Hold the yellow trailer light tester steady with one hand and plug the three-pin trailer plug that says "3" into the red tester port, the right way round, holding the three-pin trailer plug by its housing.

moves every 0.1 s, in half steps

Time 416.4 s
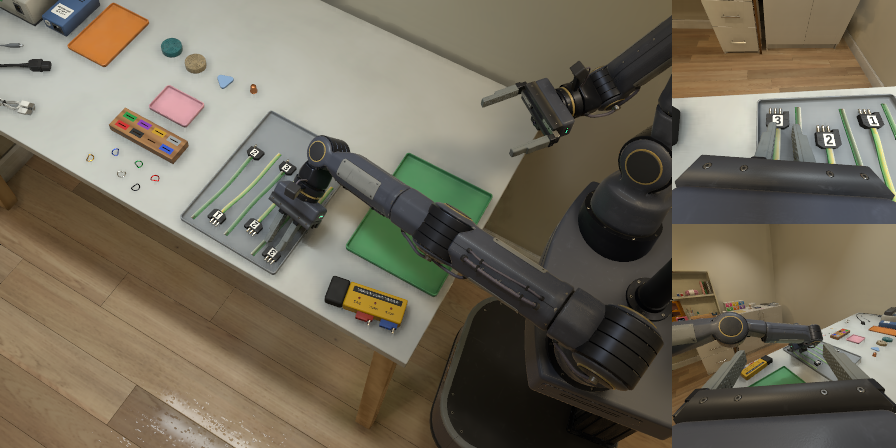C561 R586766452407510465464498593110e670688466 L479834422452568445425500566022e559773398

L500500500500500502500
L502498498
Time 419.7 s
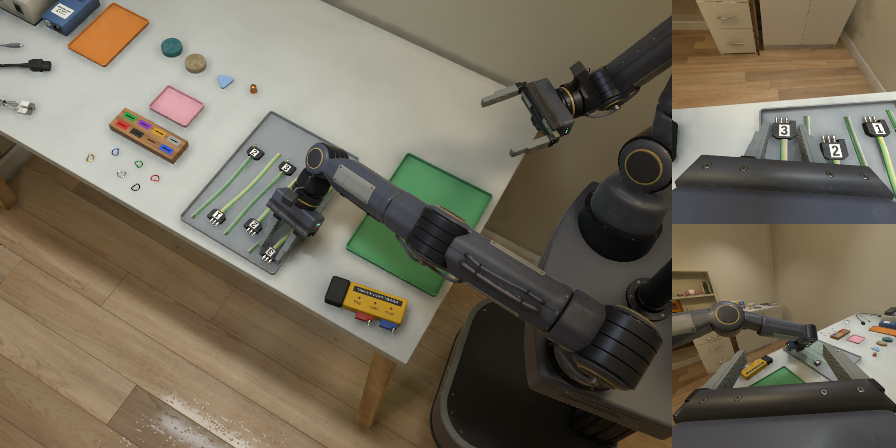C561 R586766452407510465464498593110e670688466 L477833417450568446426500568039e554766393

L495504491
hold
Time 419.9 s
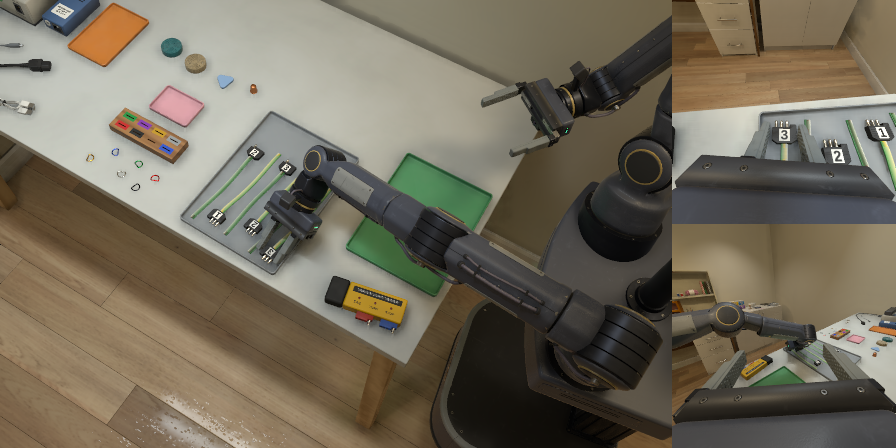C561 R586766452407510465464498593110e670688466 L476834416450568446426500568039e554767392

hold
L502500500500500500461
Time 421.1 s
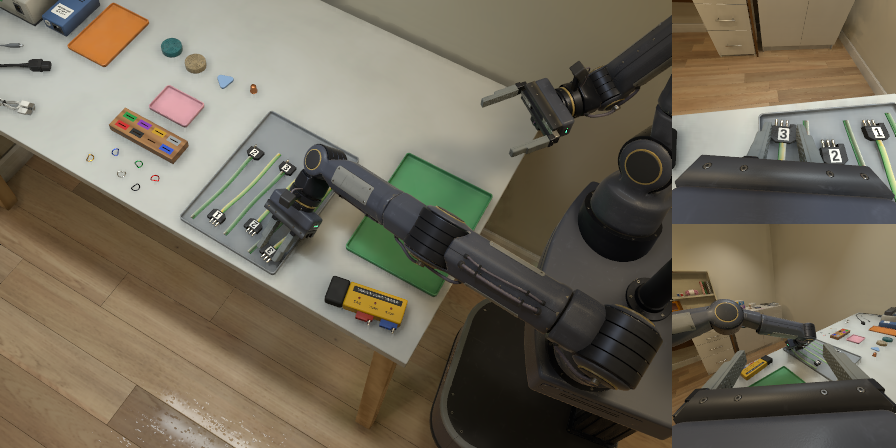C561 R586766452407510465464498593110e670688466 L476831416449568447428500569034e554764392

L501440494500514500500
L503424492500520500500
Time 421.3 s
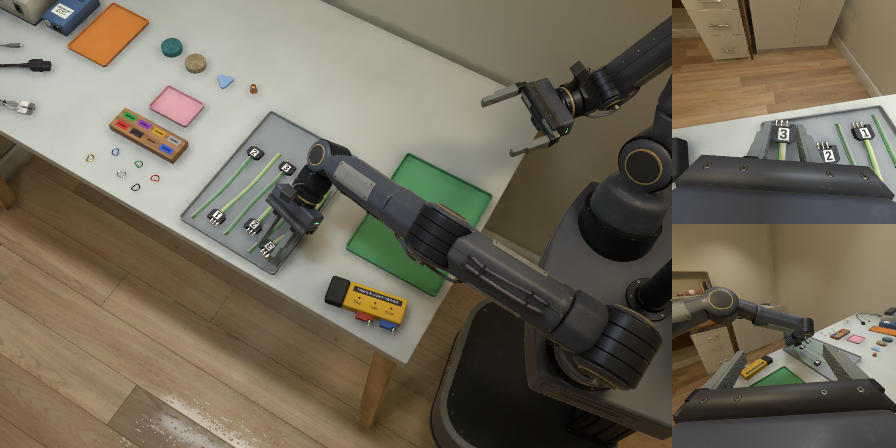C561 R586766452407510465464498593110e670688466 L476824416446568451433500574034e552756388

L507414489498526500500
L508404485498532500500e508388447
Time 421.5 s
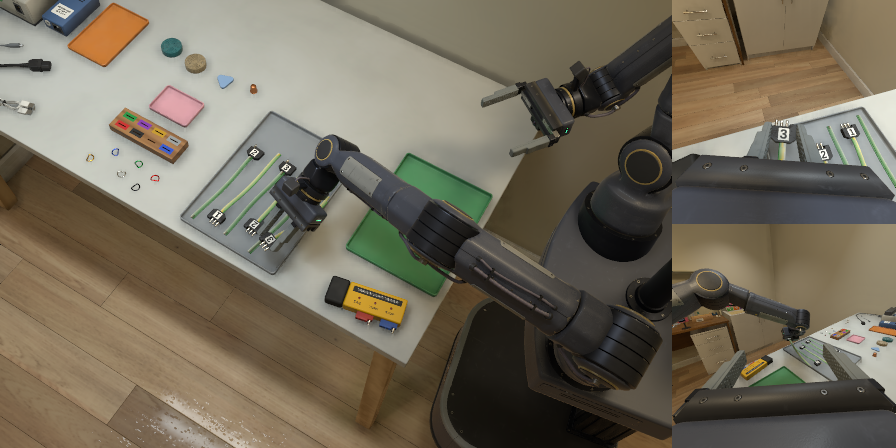C561 R586766452407510465464498593110e670688466 L477814415440567456441500581034e552744383

L508406483500534500500
L509410479500536500500
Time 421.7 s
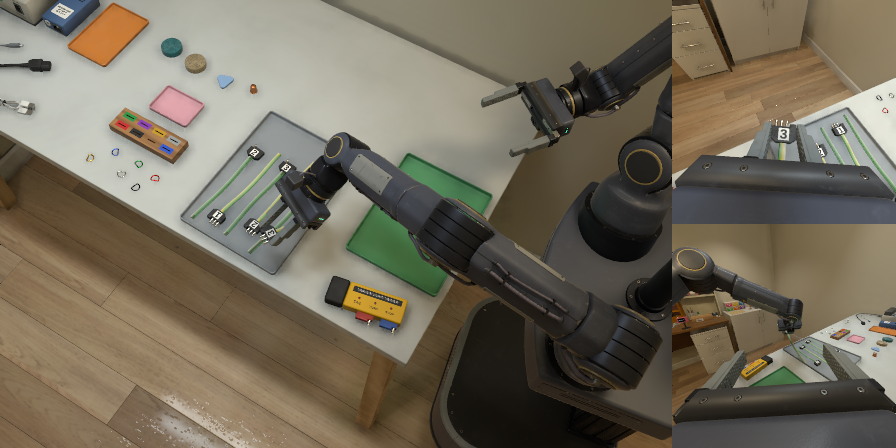C561 R586766452407509465464498593110e670688466 L478804413434567465453500588034e553732376

L509428475498536498500
L508446471498536500500
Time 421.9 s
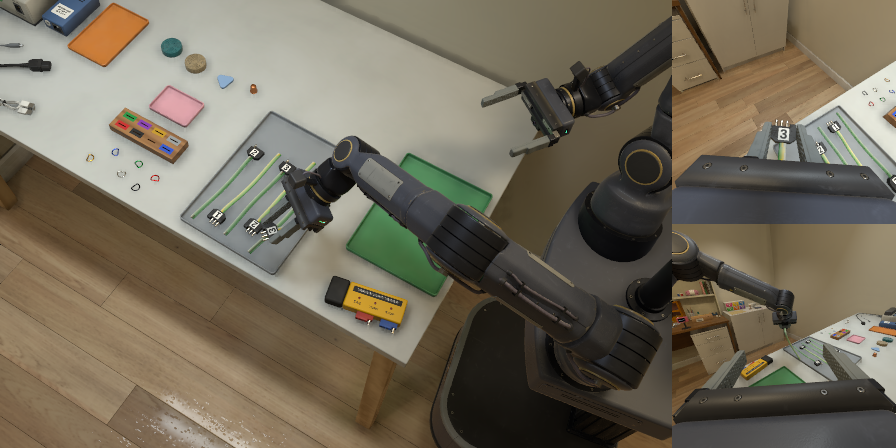C561 R586766452407510465464498593110e670688466 L479796410430567474466501594034e555723368

L508466465500536502500
L507482459500538502500
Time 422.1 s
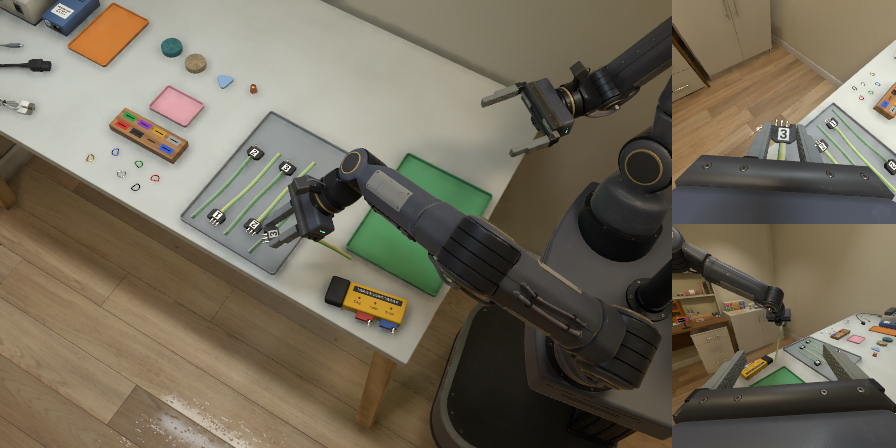C561 R586766452407510465464498593110e670688466 L479794406427566484480501598034e558716360

L507490455498538500500
L507496457498536500500
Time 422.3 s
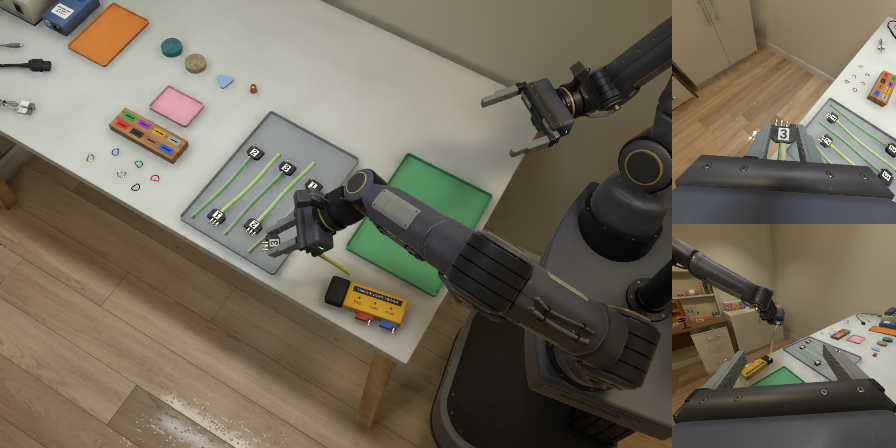C561 R586766452407510465464498593110e670688466 L480793401425566494494502600034e560712351

R500500498500500500462 L509496457500536500500
R498506496500498496500 L509494457500538502500
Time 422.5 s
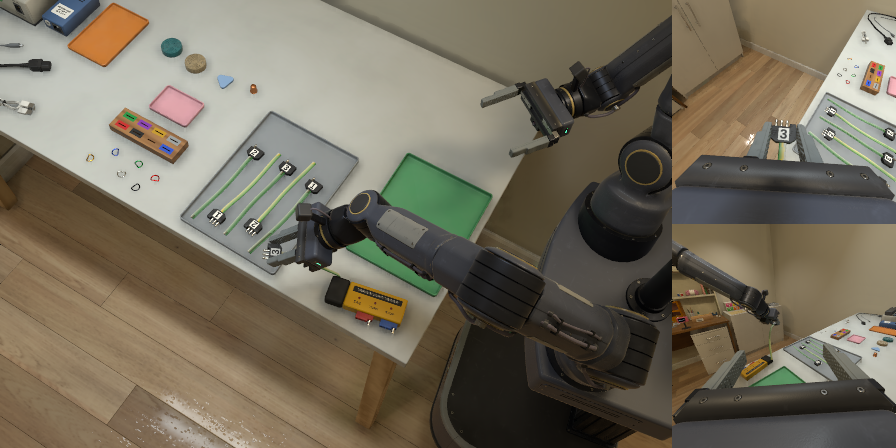C561 R586766452407510464464498593110e670688466 L481793396425566505508502600034e562709344

R493512495499498492500 L509494457500538502500
R483522490496496484500 L510494454500538500500
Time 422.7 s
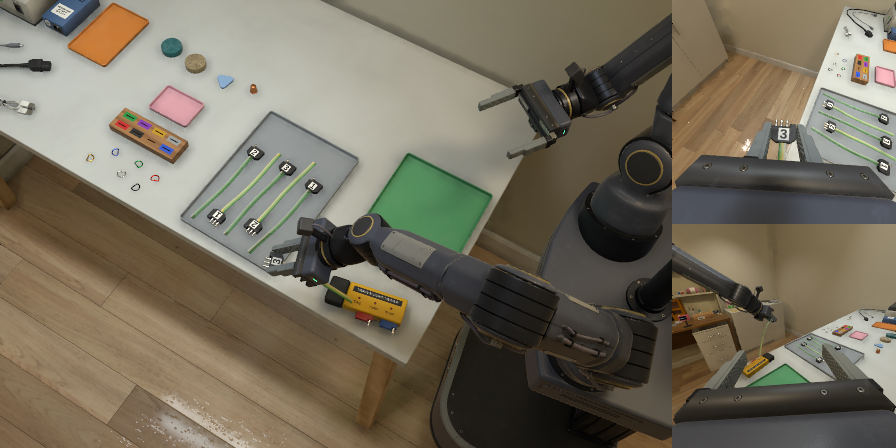C561 R584768451408513463463500593100e670688467 L482792392426565516523502597034e565706337

R474534483495492476500 L511494456500536500500
R469542480492490469500 L511494456498536502500
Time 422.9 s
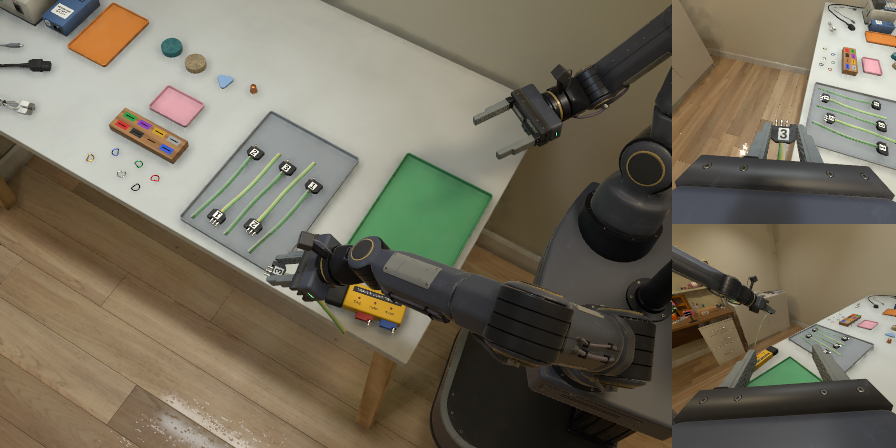C561 R582771449410519460461505592079e667689469 L483792388428565524533502594034e568704330

R465548480492490467500 L511494458498538502500
R463550478496490464500 L513496456500538502500
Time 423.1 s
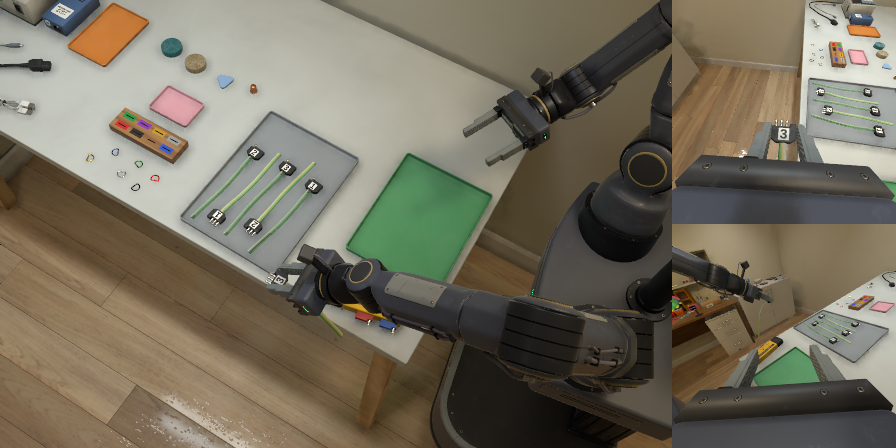C561 R578776447415529456458513590072e663689471 L484791383431565533546504589034e571703326

R461552475498492464500 L513496456500538500500
R458554473500496464500 L519498457500538500500
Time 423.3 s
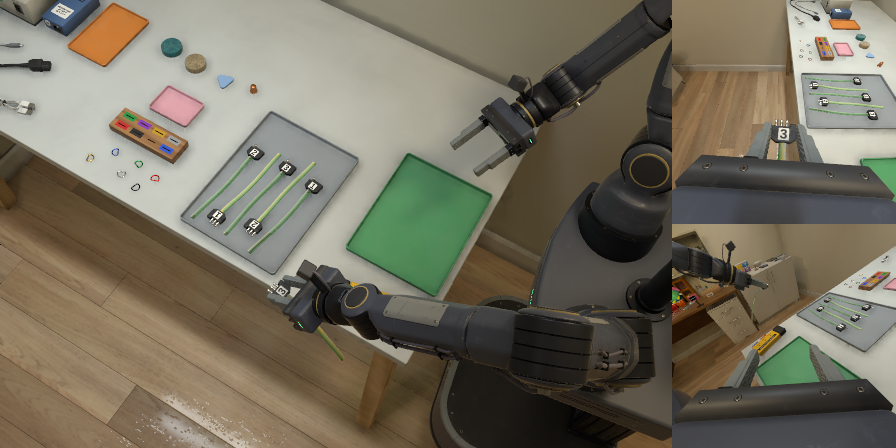C561 R572784444423543453458522588072e658691474 L485791377438564545562504579034e573702322

R458556473502498464500 L526502463500536500500
R456556469506500463500 L536512463500536500500
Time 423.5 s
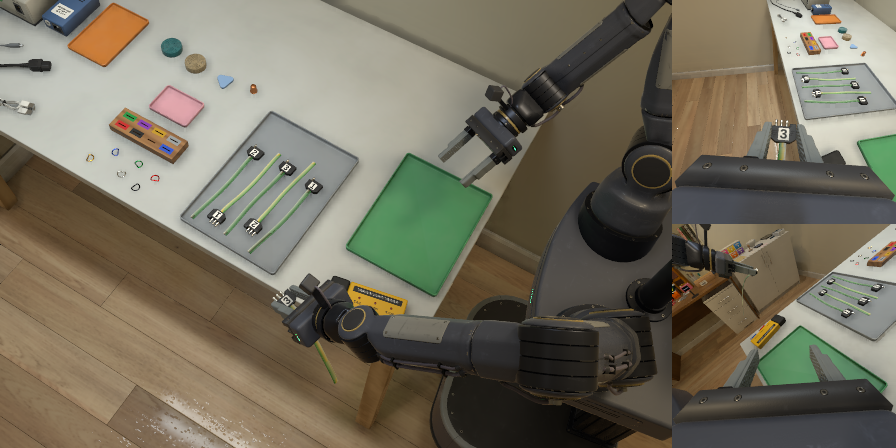C561 R568789441428551452460526588072e651692476 L487791374443564551569504572034e575702319

R452556470508504465500 L544518466500538498500
R447558466512508466500 L551522470500538498500
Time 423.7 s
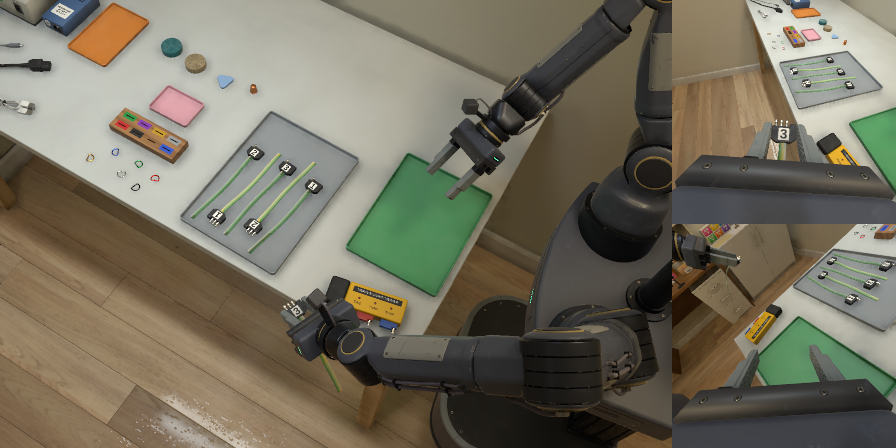C561 R560797437437564456466529590072e642694477 L493794369454565560581504558034e576703316

R447558464514512468500 L553524471498538498500
R447554462517516472500 L553524471498536496500
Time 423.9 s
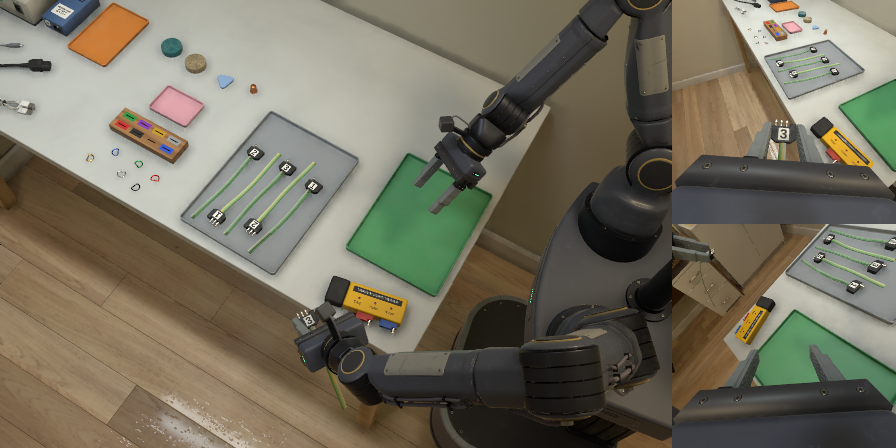C561 R554803433444574463474527593072e632697475 L499797366463566566589504546034e576704313

R447552460519518477500e411534481 L551524470500536496500
R446548458520520483500e412538475 L549524472500534498500
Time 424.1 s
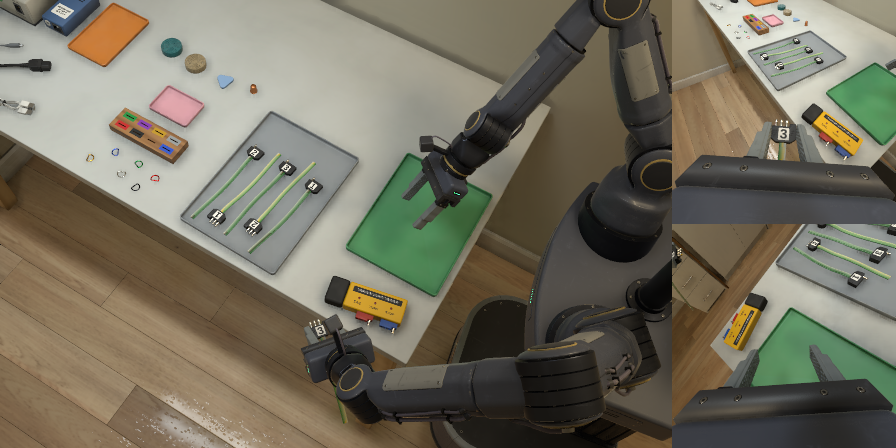C561 R549808429447579470481523595072e622701473 L503799363471566569593503536034e576705311

R448540458519522490500e420532454 L547522474500532498500
R446532452519526494500e421530433 L549524476500534498500
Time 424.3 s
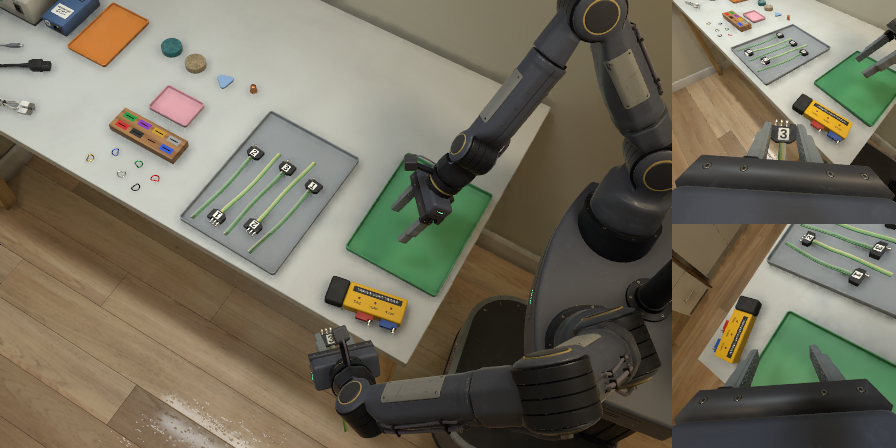C561 R543813424449584480489517598072e613704468 L508802361480566572597502525034e575707310

R445528446520528500500 L548528478500536496500
R446522438519530508500 L543538489498536496500
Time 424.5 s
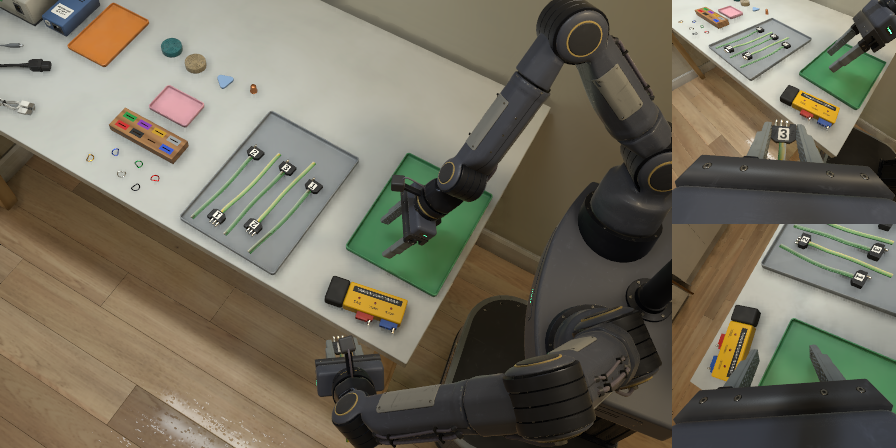C561 R535817416447585495503508600072e605708459 L515806357494567574600501508034e573709308

R452516435518528514500 L535546504498534498500
R459514432514528518500 L527554521498534500500
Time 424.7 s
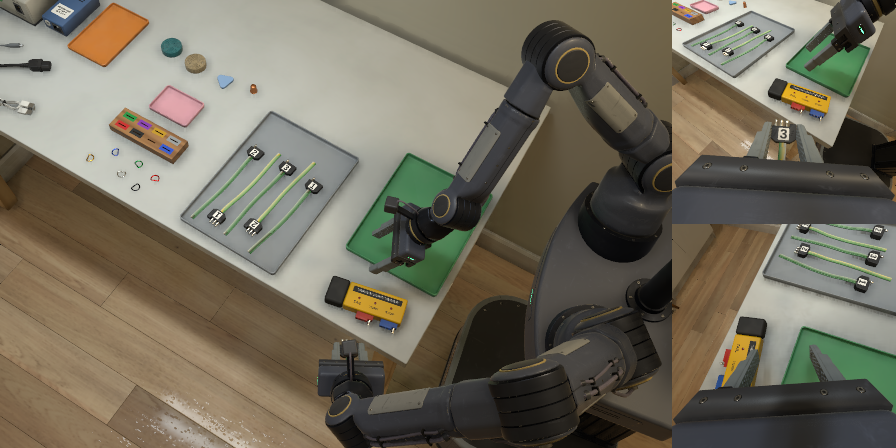C561 R530819409443582506514502599072e598711448 L518812358504567574600500495034e569713308

R465516432513528523500 L520560532498532500500
R472516435509524525500 L516558534500530500500
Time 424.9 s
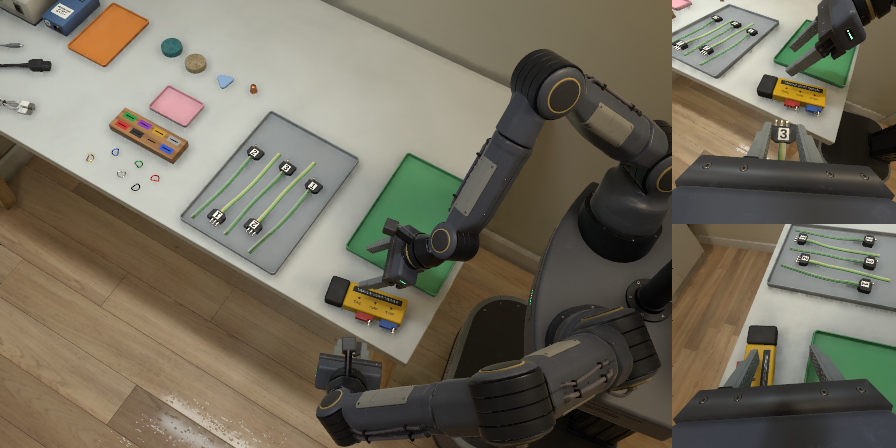C561 R526821401437576516524499597072e594716437 L520819362513567573598500482034e564718309

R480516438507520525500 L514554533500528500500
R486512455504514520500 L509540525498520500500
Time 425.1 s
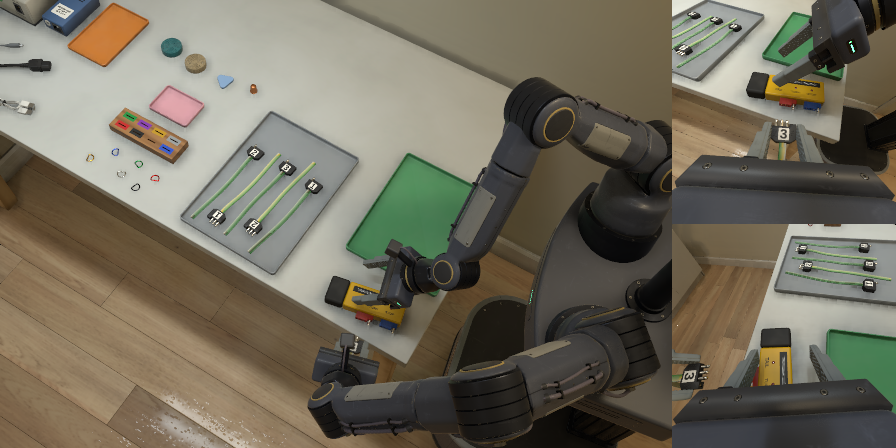C561 R524823395432570522530499595072e591721427 L521824365520567571596500473034e559723311

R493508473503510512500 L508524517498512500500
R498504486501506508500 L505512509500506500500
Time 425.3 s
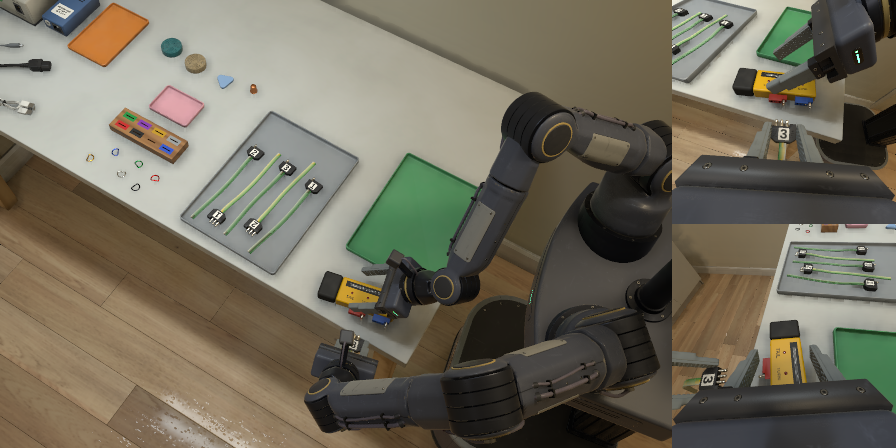C561 R523824392430567525534500594072e590724422 L521827367523568570595500469034e557726313

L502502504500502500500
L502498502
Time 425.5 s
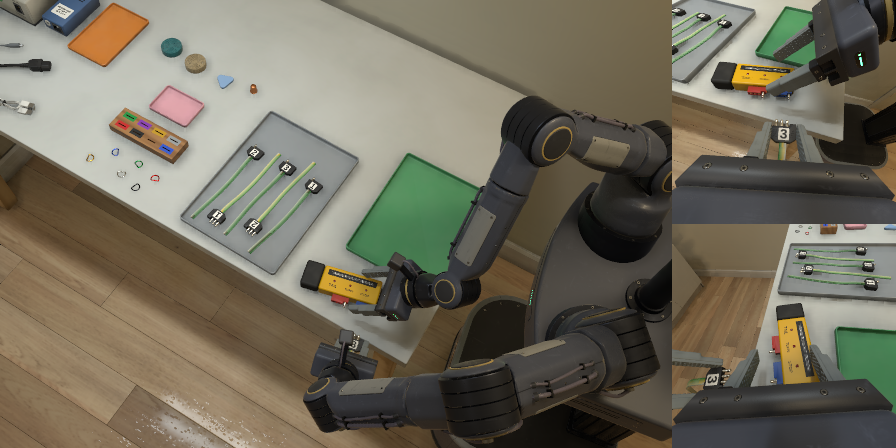C561 R523824392430567525534500594072e590724420 L521827367523567570595500469034e556727313

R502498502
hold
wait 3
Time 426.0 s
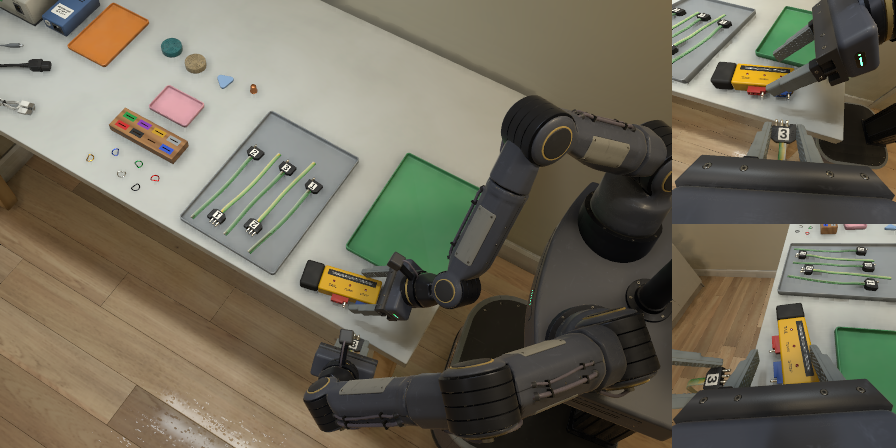C561 R523824392430567525534500594072e590724420 L521827367523568570595500469034e556726313

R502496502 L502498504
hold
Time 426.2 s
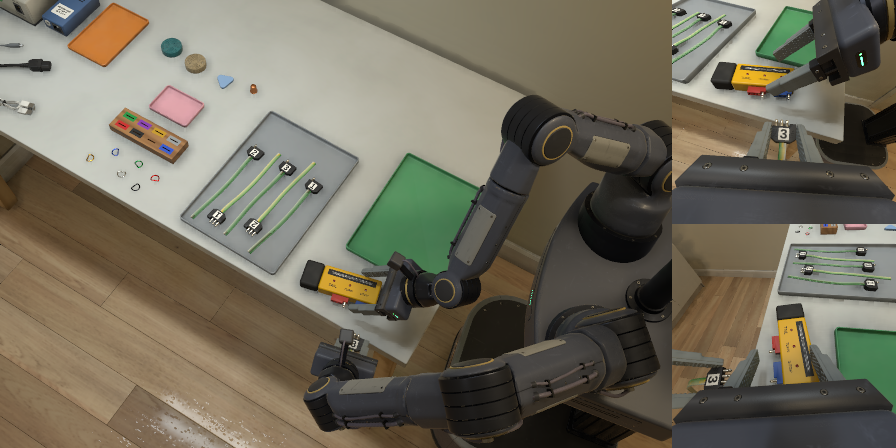C561 R523823392430567525534500594072e590724420 L521827367523568570595500469034e556726313

hold
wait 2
R502498502 L502498502
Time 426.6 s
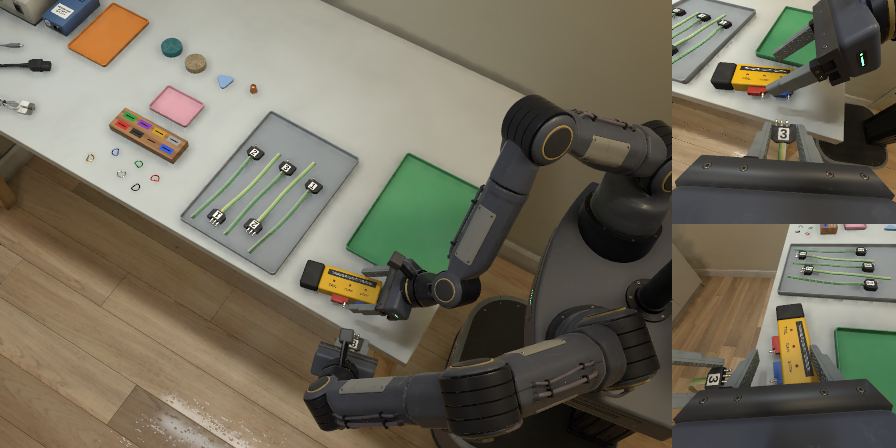C561 R523823392430567525534500594072e590724420 L521827367523568570595500469034e556726313

R495500507 L500500504
R486504514500498500500 L497500508
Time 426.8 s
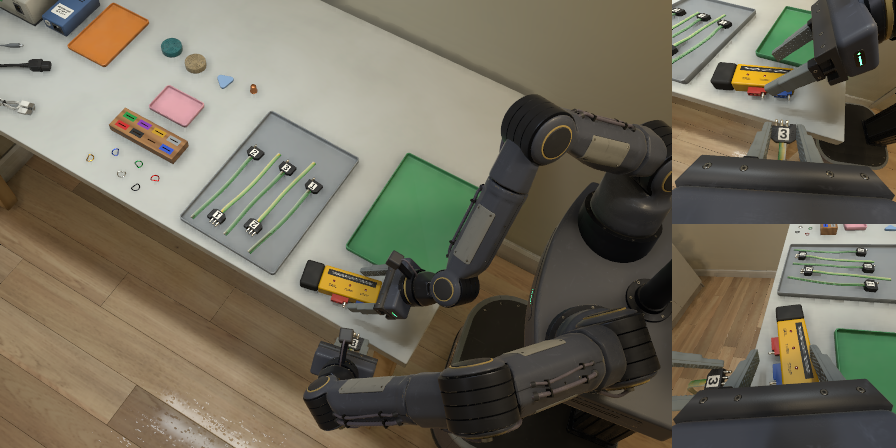C561 R522824393430567525533500594072e590724421 L521827368523568570595500469034e556727313

R474506521 L494502515
R465508526500498500500 L489506522
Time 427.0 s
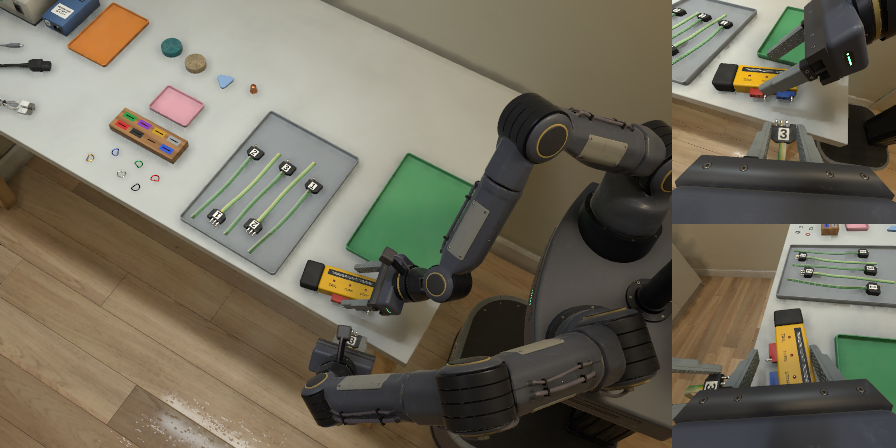C561 R519824395430567525533500594072e589725422 L520828369523568570595500469034e555727314

R459510529500496500500 L487506524498498500500
R460510531500496500500 L487506526
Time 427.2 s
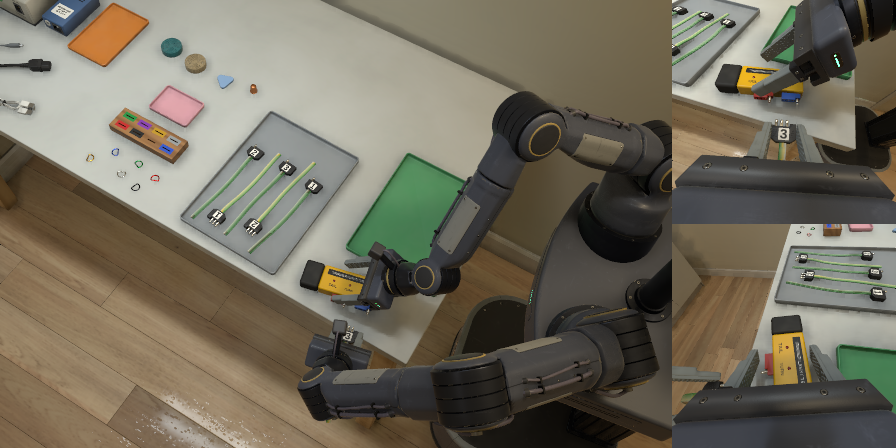C561 R513826399430567523531500595072e588727425 L518829372523568570595499469034e554729316

R465512526500496500500 L485506526500498502500
R472518522 L485508526500498502500
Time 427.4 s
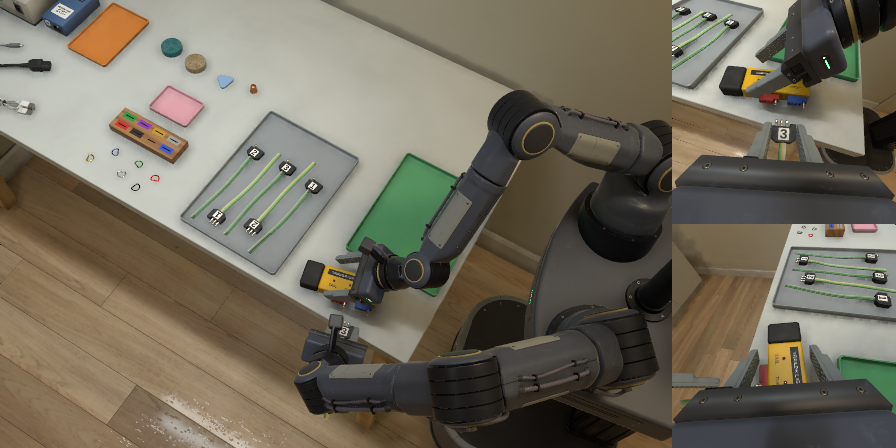C561 R509828401429567523530500595072e586729427 L516830375522568570595500470034e552730317

R483522512 L487508526
R489522505 L487506524
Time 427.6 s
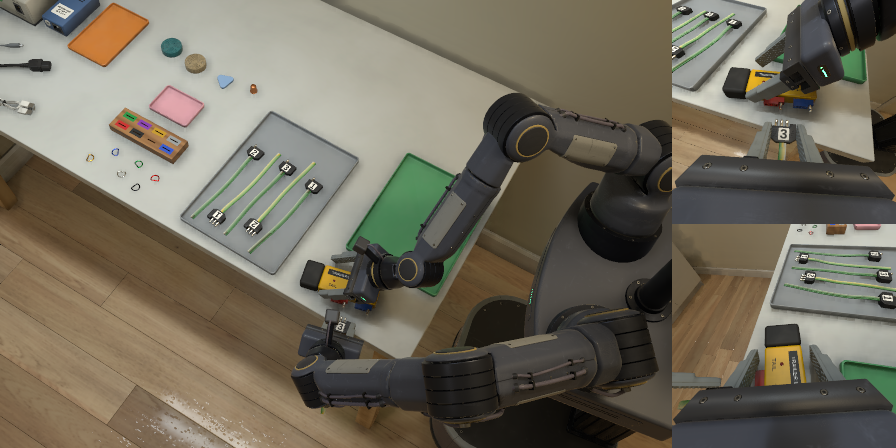C561 R508831402429567523530500595072e585732427 L515831378522568570595500470034e551731319

R494520503 L487506524500498500500
R498512502 L489506522
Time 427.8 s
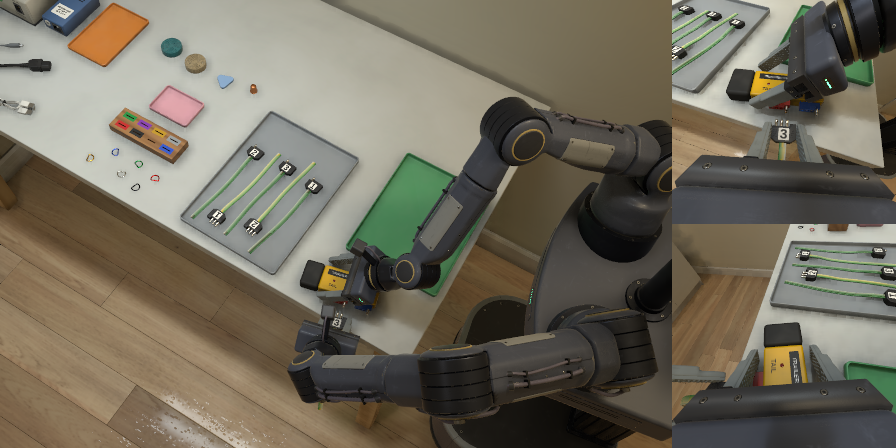C561 R507833403429567523530500595072e584734427 L513832380522568570596500471034e550733320

L492504517
R502500502 L495502511498500502500
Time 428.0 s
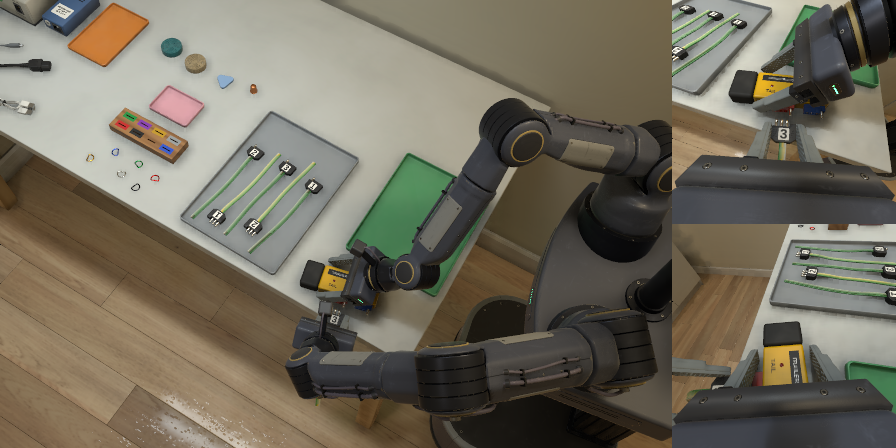C561 R507833403429567523530500595072e584735427 L512832382521568570596500471034e549734322

hold
L500498502
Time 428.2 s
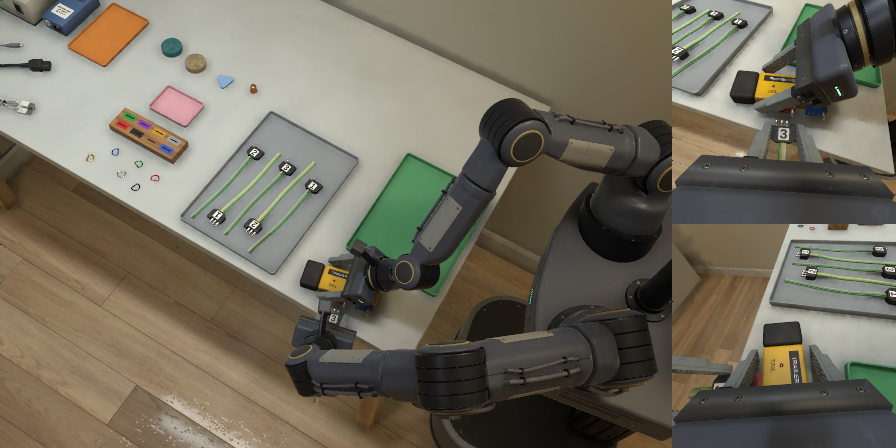C561 R507833403429567523530500595072e584735427 L512832382521569570596500471034e549734322

hold
R502498502500500500460
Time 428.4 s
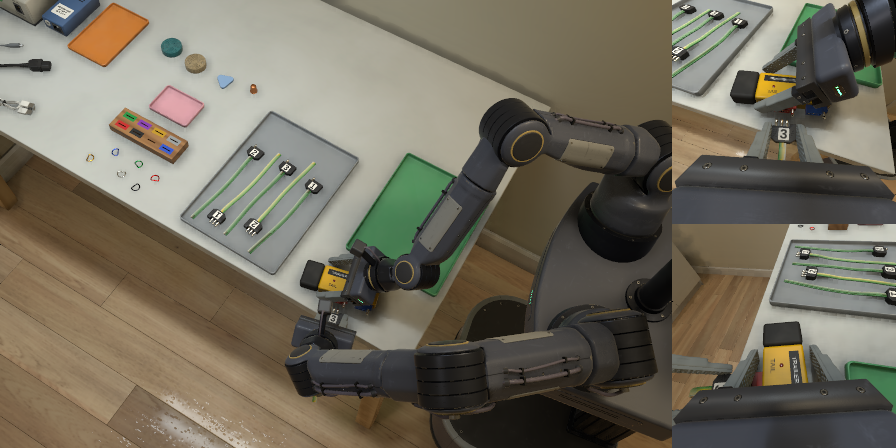C561 R507833403429567523530500595072e584735427 L512832382521569570596500471034e549734322

R502498502500500500460
R502498502500500500460
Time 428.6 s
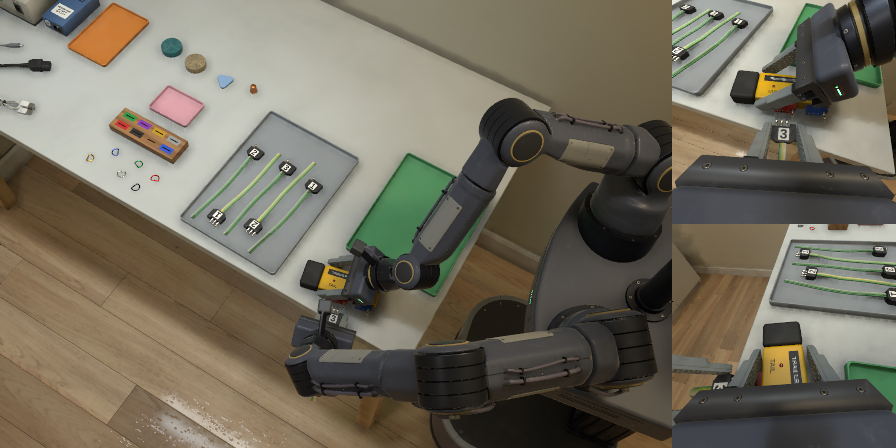C561 R507833403429567523530500595057e584735427 L512832382521569570596500471034e549734322

R502498500500500500460
R502498500500500500490
R502498500500500500490
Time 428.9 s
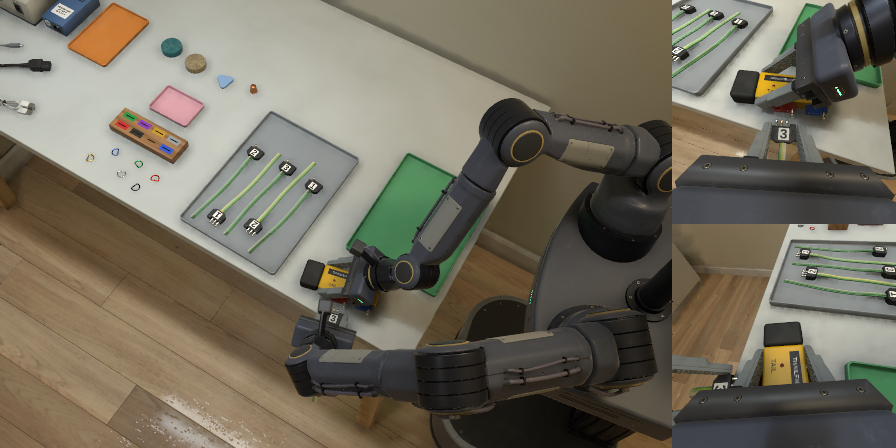C561 R507833403429567523530499595055e584735427 L512832382521569570596500471034e549734322

R502498502500500500490
hold
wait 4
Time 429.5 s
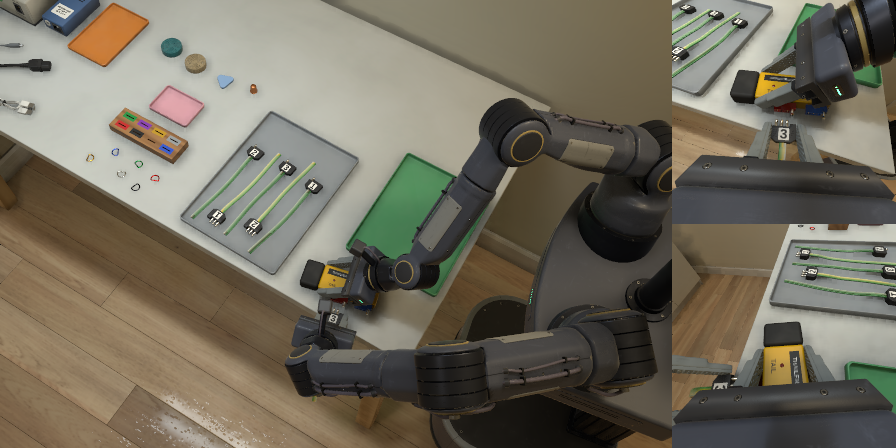C561 R507833403429567523530499595055e584735427 L512832382521569570596500471034e549734322

L505498509502500500500
L506500517504500498500
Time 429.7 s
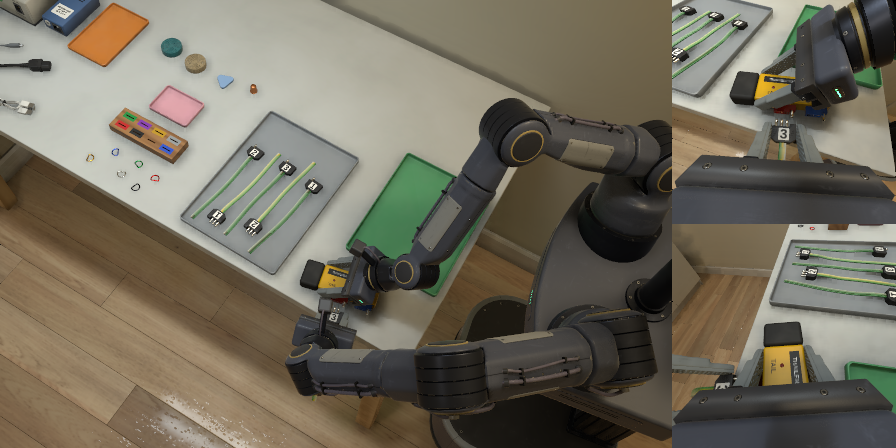C561 R507833403429567523530499595055e584735427 L512833383521568570596500471034e549734322

L506500517
L506498513
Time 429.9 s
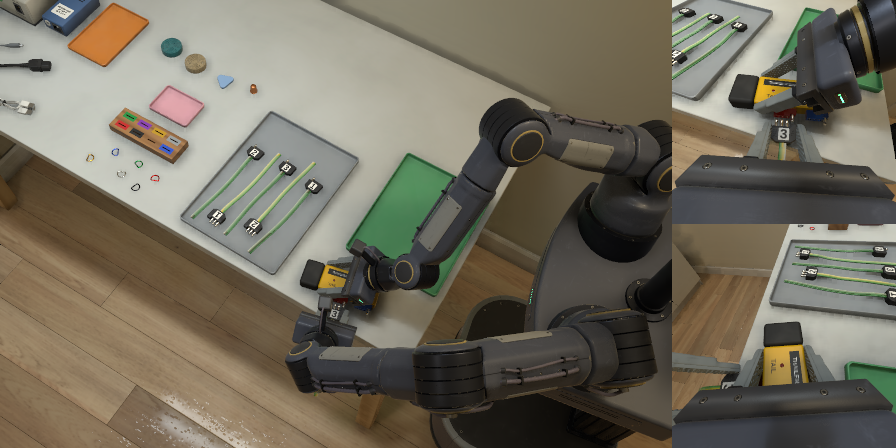C561 R507833403429567523530499595055e584735427 L512833385522567571596500471034e548735323

R504498500 L505498509
L505498507
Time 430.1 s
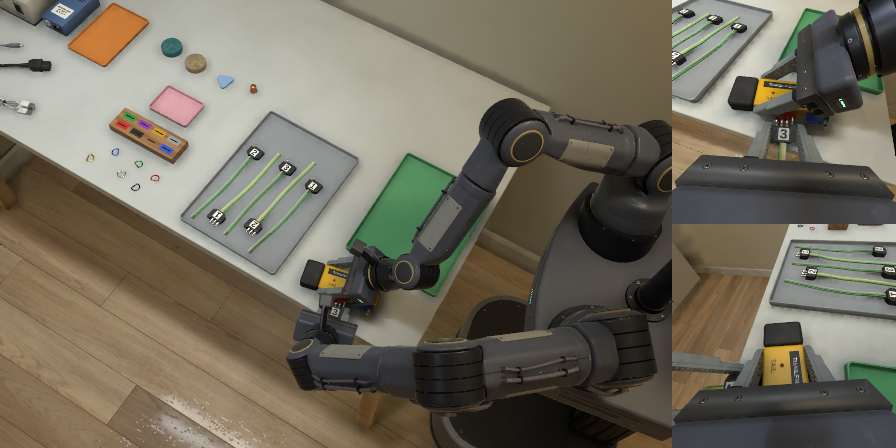C561 R507833403429567523530499595055e584735427 L513833386522567571596500471034e548735323

R502500498498500500500 L505498509
R501500496 L505498511502502500500
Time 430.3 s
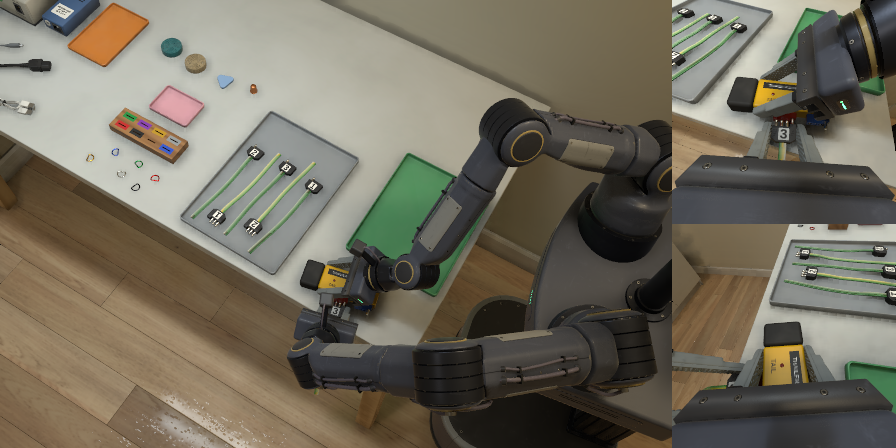C561 R507833403429567523530500595055e584735427 L513833386522568570596500471034e548735323

R503500492 L508496515
R502502488496500500500 L510496519
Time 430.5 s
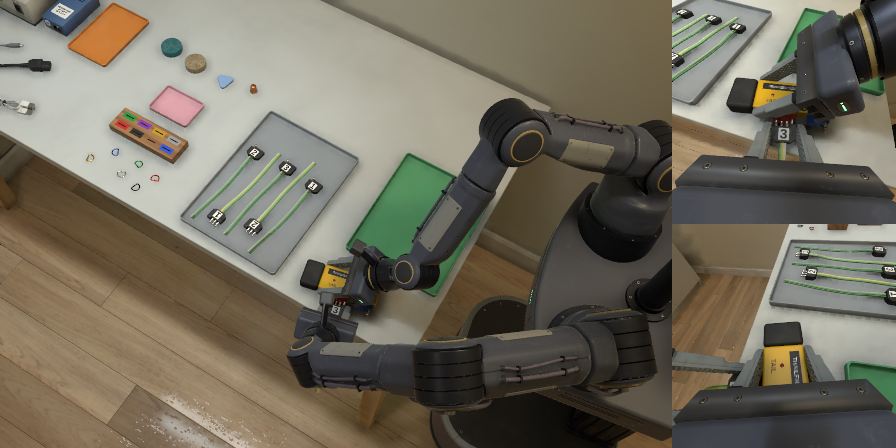C561 R507833403429567523530500595055e584735427 L513833387522567570596500470034e548735324

L510496519
hold
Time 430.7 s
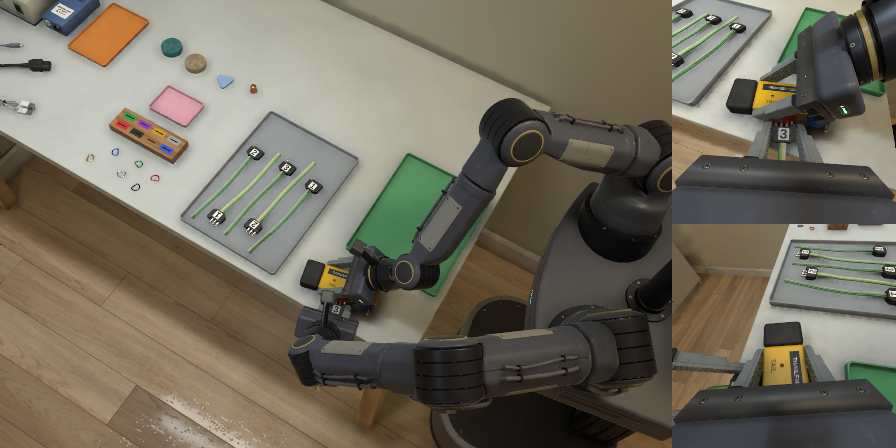C561 R507833403429567523530500595055e584735427 L513833387522568570596500471034e548734324

hold
hold
hold
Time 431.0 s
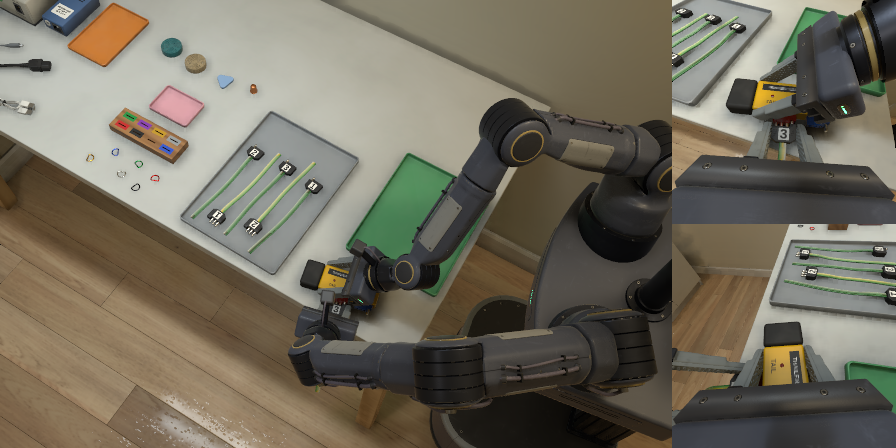C561 R507833403429567523530500595055e584735427 L513833387522568570596500471034e548734324

R502502486 L508498519506502497500
R502504482494500499500 L511498521
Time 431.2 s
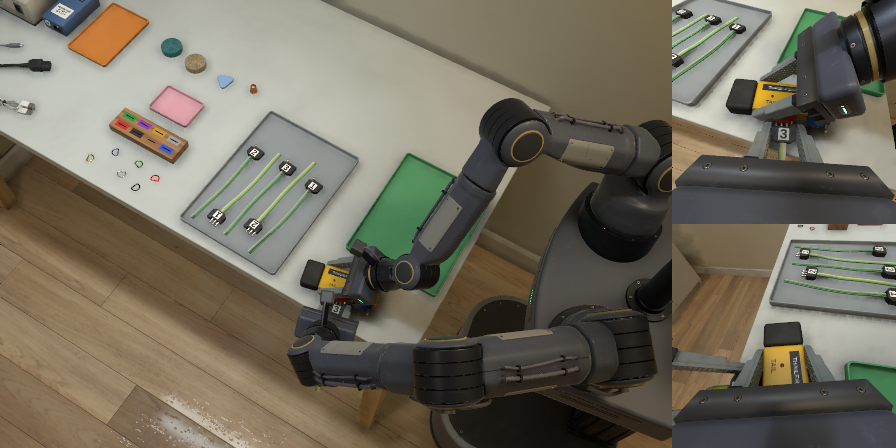C561 R507833403429567523530500595055e584735427 L513833387522567571596499471034e548735324

R502504480 L511498525
R503504475492500499500 L514498529506504497500
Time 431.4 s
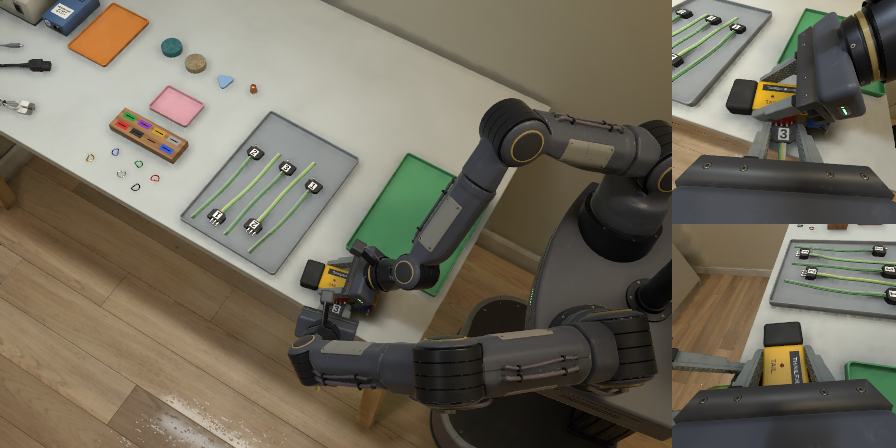C561 R507833403429567523530500595056e584735427 L513833387522568570596499471034e548735324

R503506473 L516498532508504497500
R502506469490500499500 L517498538
